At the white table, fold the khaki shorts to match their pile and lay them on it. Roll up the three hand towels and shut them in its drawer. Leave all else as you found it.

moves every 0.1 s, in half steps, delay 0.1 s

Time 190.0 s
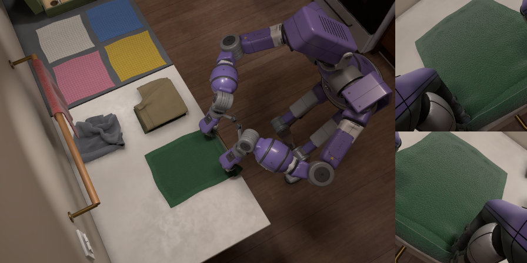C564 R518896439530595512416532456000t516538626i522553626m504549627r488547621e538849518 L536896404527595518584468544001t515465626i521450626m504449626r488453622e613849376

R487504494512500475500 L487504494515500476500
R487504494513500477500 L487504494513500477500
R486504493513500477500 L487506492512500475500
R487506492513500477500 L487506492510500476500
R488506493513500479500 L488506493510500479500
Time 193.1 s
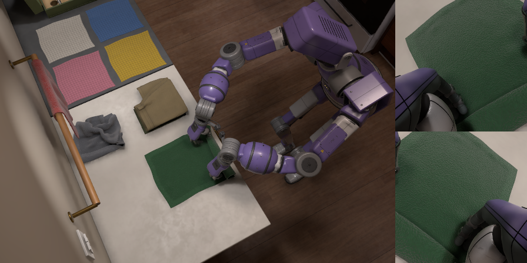C564 R508897434530595512416532456040t515519624i521574625m504574625r488571622e538846509 L526897399528594518584467544039t515480624i521426625m504427625r487430622e605846381

R499496498483500528500t500499501i500501501 L497494499485500532500t500501500
R498496497486500526500 L499496498486500526500r500496500
R499498498488500522500t500501500i500499500 L497498499488500522500
R497498499489500519500 L497500499490500521500
R497500499489500519500 L497500499489500519500m500501500
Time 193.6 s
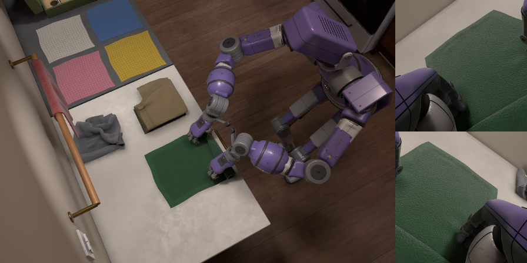C564 R506896433510599501412510454040t515519625i521574625m504575625r488575621e538849518 L524896398506600508588491546040t515481624i521426625m504425625r487425621e613850376

R499500498489500519500 L499498498489500519500
R497498499490500521500e502506521 L499498498490500521500
R497498499490500521500 L497498499490500521500
R499498498489500519500 L499500498491500518500e516506494
L498500501493500512500
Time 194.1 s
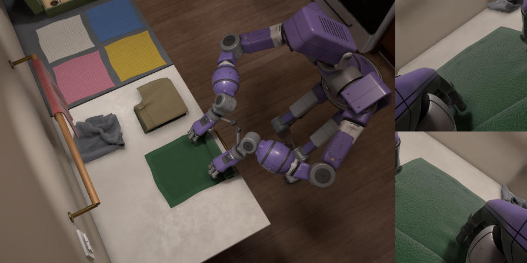C564 R505896432491599491412488454040t515519624i521574625m504575625r488575621e539852523 L523896397488599498588512546040t515481624i521426625m504426625r487425621e618852374

R500500500498498504500 L500500500
hold
R500500500500500500500
hold
R499500498
R497502499 L499500498
R496502498 L496502498498500501500
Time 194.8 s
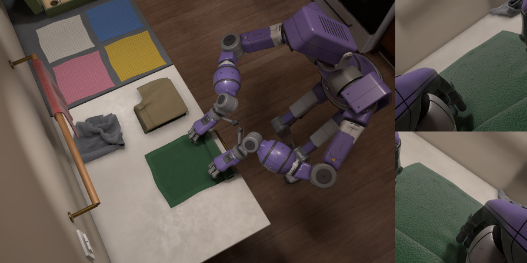C564 R505896432489599490412486454040t515519624i521574625m504575625r488575621e539852524 L523896397486599497588514546040t515481624i521426625m504426625r487425621e618852374

R493504497499500503500 L493502497499500503500
R492504496498500504500 L492504496499500503500
R493504497 L492504496499500503500
R495502496499500503500 L493504497499500503500
R496502498499500503500 L496502498
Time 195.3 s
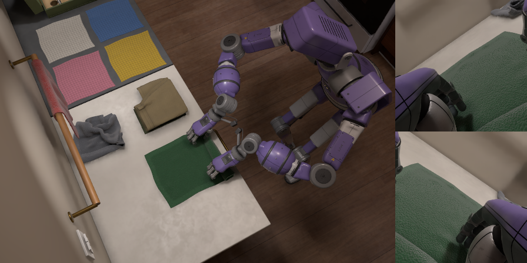C564 R503896431488599489413484454040t515519624i521574625m504575625r488575621e540852523 L521897396484599496587516546040t515481624i521426625m504426625r487425621e618853374

R496502498 L497502499498500501500
R497502499 L497500499
hold
L500500500
hold
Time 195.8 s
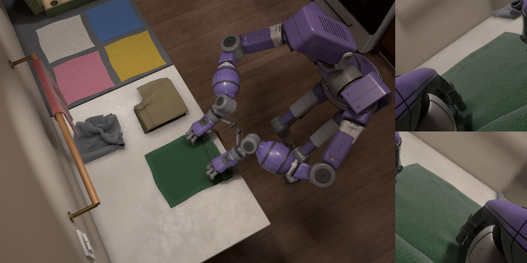C564 R503897431487599489413483454040t515519624i521574625m504575625r488575621e540853523 L521897396483598495587517546040t515481624i521426625m504426625r487425621e618853375

hold
R500496500 L500498500
R501494502 L501494502
R501490502 L503488501
R503488501 L503486501
R503486501 L503488501
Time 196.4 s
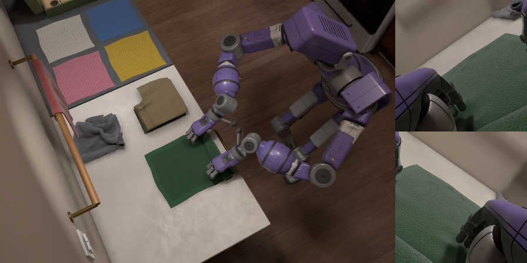C564 R503895431486598489413483454040t515519624i521574625m504575625r488575621e539852523 L521894396483598495587517546040t515481624i521426625m504426625r487425621e618853374

R503488501 L503490501
R501492502 L503492501
R503494501 L501494502
L500496500
hold
